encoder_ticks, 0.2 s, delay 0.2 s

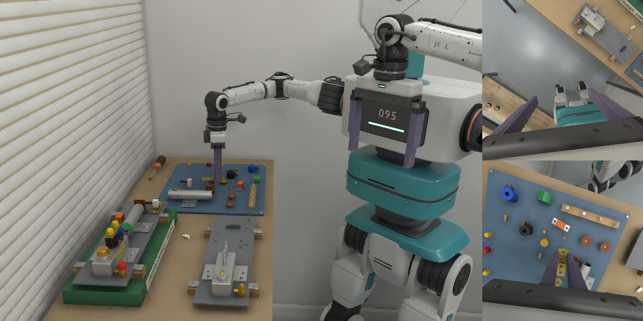R joints 105 109 -107 113 84 -89 -140, 272 -539 62, 0 0 -100, 58 81 0, 20. L joints 127 29 -83 113 130 -98 89, 291 78 324, 0 0 -100, 0 -100 0, 128. Torso joints 397. Base. Camera 1098 562 664, -60 -71 -37, -76 65 0
3239,3289,833,3329,3008,1034,455,20,3495,2374,1103,3333,3529,928,3066,128,397,0,0,2048

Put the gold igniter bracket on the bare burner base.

3238,3172,858,3443,3050,1012,1057,0,3495,2374,1103,3334,3529,928,3067,128,397,0,0,2048
